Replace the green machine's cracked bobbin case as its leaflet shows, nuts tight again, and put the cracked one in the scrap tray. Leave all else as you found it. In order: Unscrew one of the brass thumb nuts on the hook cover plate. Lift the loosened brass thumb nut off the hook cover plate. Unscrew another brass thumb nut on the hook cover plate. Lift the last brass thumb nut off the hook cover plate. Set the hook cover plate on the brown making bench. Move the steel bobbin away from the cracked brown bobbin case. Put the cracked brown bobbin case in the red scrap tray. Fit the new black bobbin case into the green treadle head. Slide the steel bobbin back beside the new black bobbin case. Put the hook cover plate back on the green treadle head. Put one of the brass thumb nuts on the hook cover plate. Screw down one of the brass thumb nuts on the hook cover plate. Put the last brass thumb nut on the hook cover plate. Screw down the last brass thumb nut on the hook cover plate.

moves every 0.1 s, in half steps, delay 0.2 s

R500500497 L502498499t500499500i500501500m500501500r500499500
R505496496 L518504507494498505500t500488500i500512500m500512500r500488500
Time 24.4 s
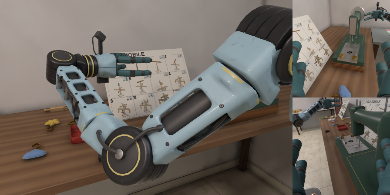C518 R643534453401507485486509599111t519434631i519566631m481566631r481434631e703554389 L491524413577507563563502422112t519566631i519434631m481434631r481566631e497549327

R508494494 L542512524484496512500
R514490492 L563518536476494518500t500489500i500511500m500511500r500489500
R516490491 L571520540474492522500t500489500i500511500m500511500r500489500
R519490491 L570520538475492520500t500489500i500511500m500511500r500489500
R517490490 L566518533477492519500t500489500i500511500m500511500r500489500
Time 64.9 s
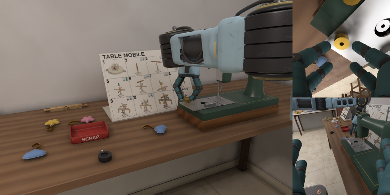C518 R659524446401507485486509599111t519434631i519566631m481566631r481434631e708550384 L539564451485597479581500441029t519523631i519477631m481478631r481522631e521511390

L492498513500654500500
L495498514498654501500
L498498514498654501500
L503498515500656500500e456492473
L508498514500656500500e455494469
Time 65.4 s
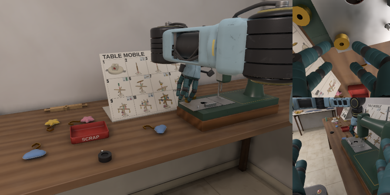C518 R659524446401507485486509599111t519434631i519566631m481566631r481434631e708551384 L538564455474597503486500401029t519523631i519477631m481478631r481522631e513508386

Re499494498 L511498512500656500500e456494467
L513500508500654500500e459502468
L515500504500654500500e463504470
L517500503502654499500e471506477
Re501502502 L516504498502656499500e477510479
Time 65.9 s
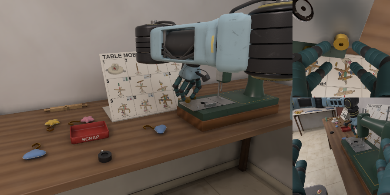C518 R659524446401507485486509599111t519434631i519566631m481566631r481434631e708550384 L540564458491597524406499465029t519523631i519477631m481478631r481522631e505508380

L516504495502656499500
L516504491502656499500t500495500i500505500m500505500r500495500
L513506488502656499500
L511506485502648499500t500495500i500505500r500495500
L508504487502608499500t500495500i500505500m500505500r500495500
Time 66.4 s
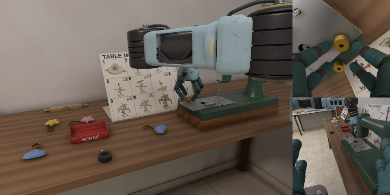C518 R659524446401507485486509599111t519434631i519566631m481566631r481434631e708551384 L544566457517597519424500565023t519520631i519480631m481480631r481519631e502510377

L504502492502562499500t500498499i500505499m500504499r500496499
L501500494t500493497i500512495m500510496r500490496
Lt500489495i500518492m500516493r500484493
Lt500488495i500519492m500515493r500485493
Lt500487495i500519492m500511495r500489495
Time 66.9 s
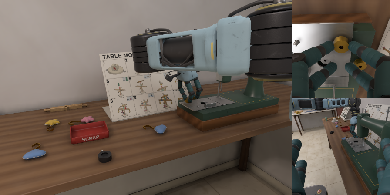C518 R659524446401507485486509599111t519434631i519566631m481566631r481434631e708551384 L545566456524597509463500593017t519517630i519483631m481490628r481509628e504512379

hold
L497498500500474500500e496492498
L494498505500428500500
L490498507500386500500
L487498509500360500500
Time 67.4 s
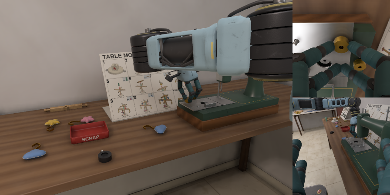C518 R659524446401507485486509599111t519434631i519566631m481566631r481434631e708551384 L545566456521597514445500583016t519516630i519483631m481494627r481506627e503511378

L485498506500350500500e497482500
L481498504500346500500
L480498500502344499500
L480498497503344500500
L481498491503344500500
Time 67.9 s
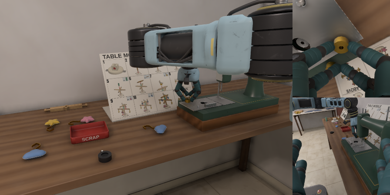C518 R659524446401507485486509599111t519434631i519566631m481566631r481434631e708551384 L542566458501597525400500506016t519516630i519483631m481494627r481506627e503509378

L482498489500344500500e541498532
Re498500501 L485498486500344500500e546496536
L488498484500344500500e550500535
L491498481501344502500e552506534
L495498479501344502500e551506532
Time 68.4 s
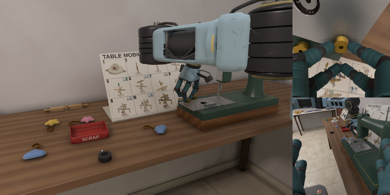C518 R659524446401507485486509599111t519434631i519566631m481566631r481434631e708550384 L538566456479597513447500415016t519516630i519483631m481494627r481506627e510508384

L499498478501344502500
L503498480501344502500
L507498480498344501500
L510498483500346500500
L514498485500346500500e528510512
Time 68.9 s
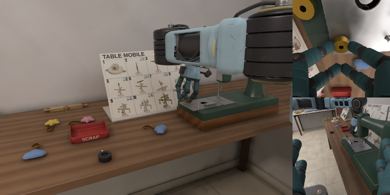C518 R659524446401507485486509599111t519434631i519566631m481566631r481434631e708551384 L538566452478597487550500414016t519516630i519484631m481494627r481506627e519510389

L516498488500346500500e518508507
L517498493500344500500e504510499
L516498495500344500500e490512497
L517498500498344501500
L515498504498344501500
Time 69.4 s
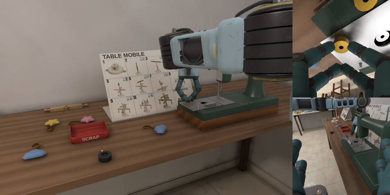C518 R659524446401507485486509599111t519434631i519566631m481566631r481434631e708551384 L542566450501597474600500503016t519516630i519484631m481494627r481506627e521513390

L512498503500370500500t500494498i500510496m500504498r500496498
L507496502500416500500t500501500i500501500m500499500r500499500
L503494500t500502500i500498500m500498500r500502500
Lt500504500i500496500m500496500r500504500
L496494495500522500500i500496500m500496500r500505500
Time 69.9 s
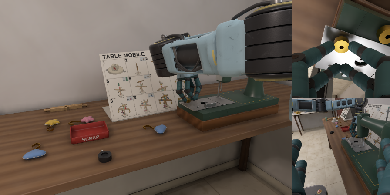C518 R659524446401507485486509599111t519434631i519566631m481566631r481434631e708551384 L545566451518597482569500572020t519518630i519482631m481492627r481506627e516516387

L491494491500570500500
L487494489502614499500m500493502r500508502
L486492491500640500500t500501500i500499500m500492503r500509503e538476522
L482492493500650500500i500499500m500491503r500509503e531474519
L480494497500654500500m500493502r500507502e521478512
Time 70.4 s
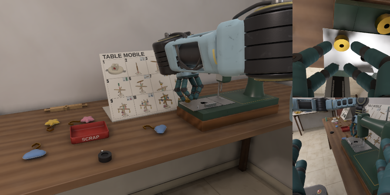C518 R659524446401507485486509599111t519434631i519566631m481566631r481434631e708551384 L543565450508597476595500532026t519521630i519479631m481485628r481515628e520514389

L480496500500656500500t500501501e508484507
L481498504500656500500m500497501r500503501e496486501
L484498509498656501500e488484497
L487498512498654501500
L491498514498654501500
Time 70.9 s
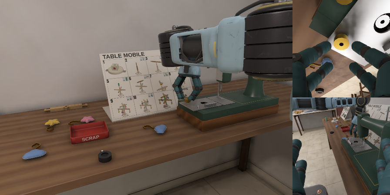C518 R659524446401507485486509599111t519434631i519566631m481566631r481434631e708551384 L539564451483597481574500432028t519523631i519478631m481478631r481522631e520510390

L493498515500654500500
L498500514500656500500e455490476
L501500514500656500500e452488471
L505498514500656500500
L509498513500654500500
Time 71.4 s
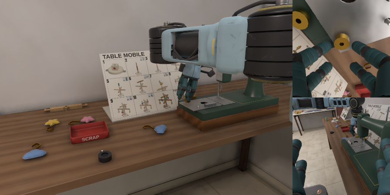C518 R659524446401507485486509599111t519434631i519566631m481566631r481434631e708551384 L538564455475597506476500403029t519523631i519478631m481478631r481522631e512508386

L513498511500654500500
L515498507500654500500e462504468
L517500503500656500500e467504472
L517502500500656500500e475508476
L516506495502656499500e481514481
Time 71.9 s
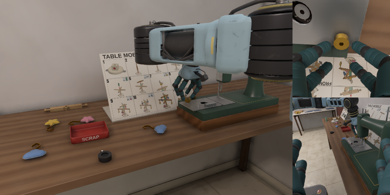C518 R659524446401507485486509599111t519434631i519566631m481566631r481434631e708550384 L541564458496597525401500486029t519523631i519478631m481478631r481522631e504508379

L515504494502656499500e491514491
L515506489502656499500t500494500i500505500m500504500r500495500e502512503
L512506486502656499500
L509504486502630499500t500494500i500505500m500505500
L507502490502584499500t500496500i500505500m500504500r500495500
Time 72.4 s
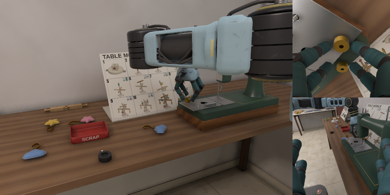C518 R659524446401507485486509599111t519434631i519566631m481566631r481434631e708551384 L544566457518597517432500573022t519519631i519481631m481480631r481519631e502510378

L502500493t500498499i500501500m500502500r500499500
Lt500494498i500508497m500506498r500493498
Lt500489496i500515494m500513495r500487495
Lt500486494i500521491m500517492r500483492
Li500519492m500513494
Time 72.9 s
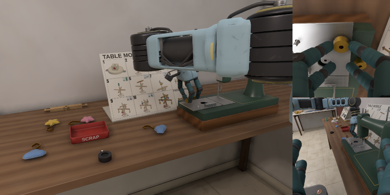C518 R659524446401507485486509599111t519434631i519566631m481566631r481434631e708551384 L545566456524597510463500593018t519517631i519482631m481487629r481512629e504511379

L499500498500492500500t499487495i500518493m500506497r500494497
L497498502500454500500t499492498i500512496m500499501r500501501
L492498506500406500500t499493498i500510497m500497502r500503502
L489498508500370500500t500493498e486488488
L486498508502354499500t500491497i500512496m500501500r500499500e492484496
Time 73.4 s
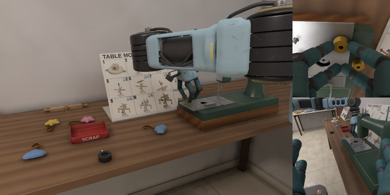C518 R659524446401507485486509599111t519434631i519566631m481566631r481434631e708551384 L545566456521597514445500583017t518516631i519483631m481492628r481507628e503511378

L485498506502348499500t501490496i500514495m500504498r500496498e500486500
L482500503502346499500t501489496i500516494m500505497r500495497e511486512
L482498499502344499500t501488495i500517493m500506497r500494497
L481498494502344499500t500487495i500519493m500507497r500493497
L481498491500342500500t500486495i500520492m500508497r500492497
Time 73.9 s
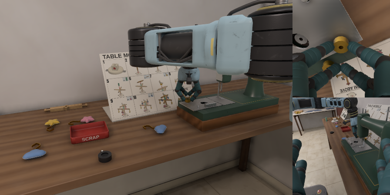C518 R659524446401507485486509599111t519434631i519566631m481566631r481434631e708551384 L541566458499597525400500496017t519516631i519483631m481493627r481506627e503508378

L485498489500344500500
L487498485501344502500e548498535
L490498483501344502500t500487495m500507496r500493496
L493498480501344502500t500488495i500518493m500505497r500495497
L497498480501342502500t500489496i500517494m500504498r500496498
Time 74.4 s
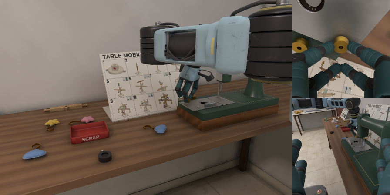C518 R659524446401507485486509599111t519434631i519566631m481566631r481434631e708551384 L538566456477597511456500410017t519516631i519483631m481494627r481505627e511508384

L500500480500342500500i500516494
L505500479500344500500t500488496e545506524
L509500481500344500500m500505498e540510518
L511498485498344501500e535506514
L512498486498344501500
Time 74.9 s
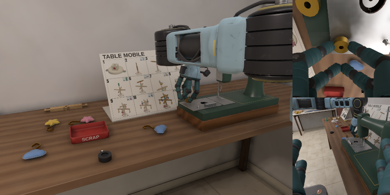C518 R659524446401507485486509599111t519434631i519566631m481566631r481434631e708551384 L538566452480597485559500419017t518516631i519483631m481493627r481506627e520510389

L515498489498344501500
L517500493500344500500t500489496i499515494m500503498r500497498
L518500497500344500500
L516500501500346500500i499514495m500503499r500497499e470516482
L515498504500352500500t500492497i499511496m500502499r500498499
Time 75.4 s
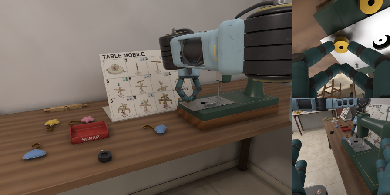C518 R659524446401507485486509599111t519434631i519566631m481566631r481434631e708551384 L542566450504597475599500514017t518516631i519483631m481493627r481506627e521513390

L510498503500392500500t500497499i500504499m500501500r500499500
L506496501499438498500t500501500i500499500m500499500r500501500
L502494499t500503500i500497500m500497500r500503500
L498494497500500500500t500505500i500495500m500495500r500505500
L495494494500546500500t500506500i500494500m500490502r500511502
